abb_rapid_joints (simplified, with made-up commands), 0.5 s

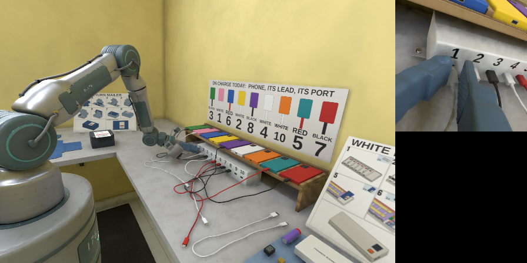R joints -56 56 104 -116 60 -27, 557 441 42, 94 1 -34, 6 -99 13, 13. Torso joints 143. Base. Camera 351 -493 426, 21 94 -28, 98 -21 4
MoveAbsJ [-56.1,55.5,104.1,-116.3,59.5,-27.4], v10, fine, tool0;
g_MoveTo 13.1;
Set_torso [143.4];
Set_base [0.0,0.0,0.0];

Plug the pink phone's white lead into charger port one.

MoveAbsJ [-55.6,55.9,102.8,-116.5,58.9,-28.1], v20, fine, tool0;
g_MoveTo 7.2;
Set_base [-0.1,0.0,0.0];
